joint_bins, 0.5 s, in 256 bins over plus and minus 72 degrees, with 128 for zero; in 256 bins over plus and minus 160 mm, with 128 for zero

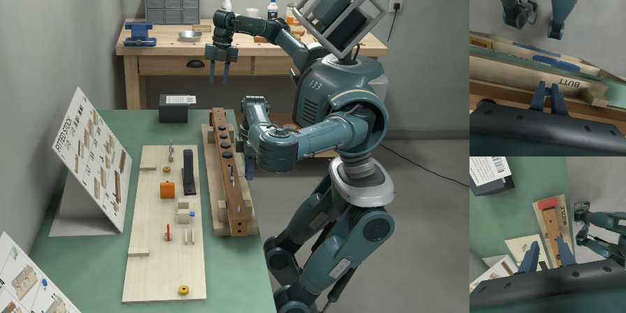R joints 116 75 -92 118 -73 99 -44, 373 -312 1082, 8 9 -99, -100 1 -8, 35. L joints 97 43 -95 135 -88 86 92, 307 128 954, 2 0 -100, -2 100 0, 13. Torso joints 379. Base. Camera 489 1491 1733, -9 -88 -47, -100 8 3

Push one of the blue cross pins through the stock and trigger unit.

128 128 128 128 128 128 128 81 127 128 128 120 128 128 121 1 128 128 128 128
